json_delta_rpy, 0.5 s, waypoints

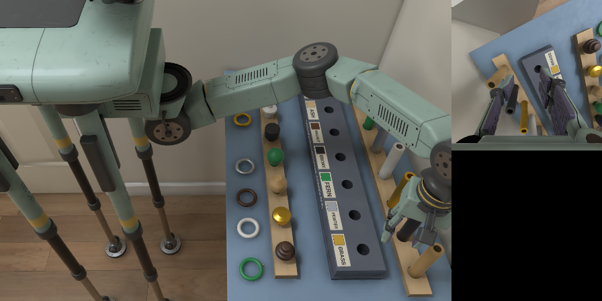R 708 -310 198, -1 0 -100, -91 41 1, 45. Base. Camera 356 -656 901, 1 62 -78, 100 -1 0

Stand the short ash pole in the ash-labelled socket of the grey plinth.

{"arm": {"position": {"x": 86.6, "y": -5.0, "z": -27.2}, "rotation": {"roll": -0.3, "pitch": -0.6, "yaw": 24.5}}}
